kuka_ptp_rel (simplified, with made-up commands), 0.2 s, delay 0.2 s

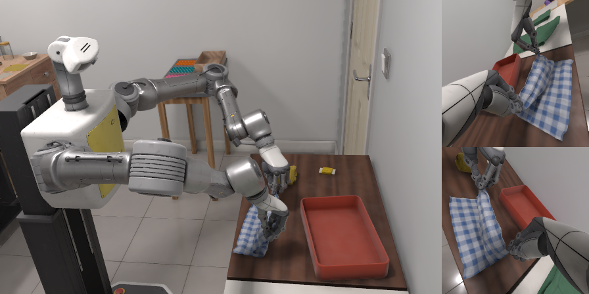R joints 102 53 -116 120 61 -41 75, 596 -98 873, -19 -10 -98, 86 46 -22, 0, tips 19 54 134, 28 59 137, 6 49 133, -11 51 132. L joints 68 62 -78 121 59 -43 33, 613 118 872, 3 -3 -100, -63 77 -4, 0, tips 18 -45 135, 25 -53 135, 7 -55 137, -11 -52 131. Torso joints 650. Base. Camera 670 -1062 1681, -17 86 -47, 99 15 -8

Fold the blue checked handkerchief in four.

R: PTP_REL {A1 0.02, A2 -0.32, A3 -0.76, A4 -2.80, A5 0.11, A6 3.20, A7 -3.31}
R: GRIP(0.6)
R: SET_thumb({thumb_x 0.0, thumb_y -0.1, thumb_z 0.0})
L: PTP_REL {A1 2.77, A2 -3.37, A3 -0.54, A4 -6.28, A5 5.81, A6 -2.78, A7 -4.71}
